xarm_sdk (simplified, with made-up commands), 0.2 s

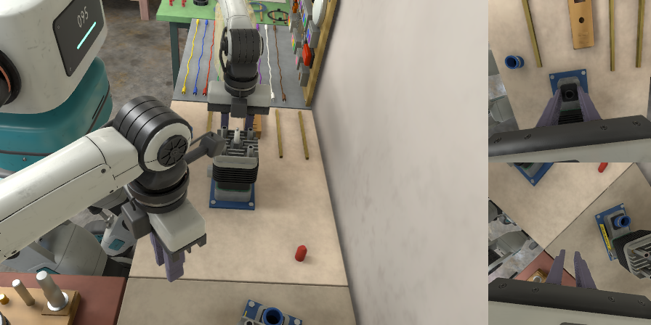R 340 -340 138, 0 0 -100, 63 -78 0, 22. L 430 20 54, 0 0 -100, 100 2 0, 37. Base. Camera 417 -621 644, 4 71 -70, 100 2 8
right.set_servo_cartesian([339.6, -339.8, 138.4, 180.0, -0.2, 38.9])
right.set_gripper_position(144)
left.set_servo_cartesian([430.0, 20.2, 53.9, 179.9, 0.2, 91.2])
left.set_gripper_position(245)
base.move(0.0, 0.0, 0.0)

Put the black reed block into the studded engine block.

right.set_servo_cartesian([339.5, -339.8, 138.2, 180.0, -0.1, 38.9])
left.set_servo_cartesian([429.9, 20.2, 52.9, 180.0, 0.3, 91.1])
left.set_gripper_position(331)
